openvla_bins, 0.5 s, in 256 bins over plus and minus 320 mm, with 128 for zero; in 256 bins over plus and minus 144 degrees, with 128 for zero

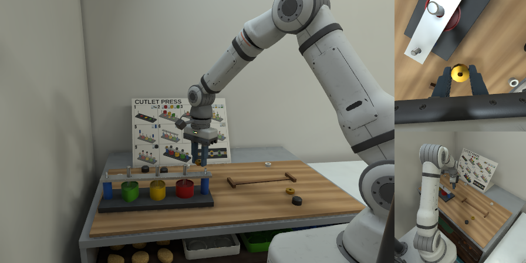R 7 100 915, -3 96 28, -75 -21 62, 29. Base. Camera 469, 3 -96 -29

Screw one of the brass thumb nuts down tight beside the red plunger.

135 111 100 129 99 119 41 128 128 128
